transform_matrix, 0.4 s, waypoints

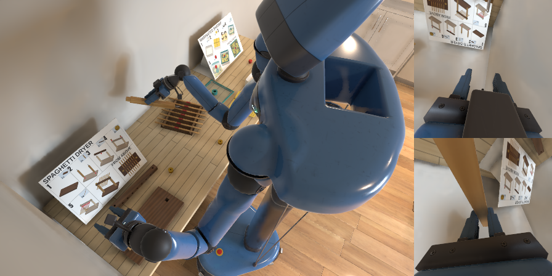R 603 -244 302, 69 41 -59, -41 90 14, 23. L 449 387 463, 84 -23 -49, 28 96 2, 50. Base. Camera 125 571 1234, 12 -58 -81, -97 -25 4
right matrix: -0.591 -0.413 0.693 0.603 -0.146 0.900 0.411 -0.244 -0.793 0.141 -0.592 0.302; gripper: 0.023
left matrix: -0.461 0.276 0.843 0.449 0.153 0.961 -0.231 0.387 -0.874 0.022 -0.485 0.463; gripper: 0.050
base: 0.000 0.000 0.000

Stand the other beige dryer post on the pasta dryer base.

right matrix: -0.768 -0.159 0.621 0.580 0.206 0.856 0.474 -0.197 -0.607 0.492 -0.625 0.278; gripper: 0.000
left matrix: -0.461 0.276 0.843 0.449 0.152 0.961 -0.231 0.388 -0.874 0.022 -0.485 0.463
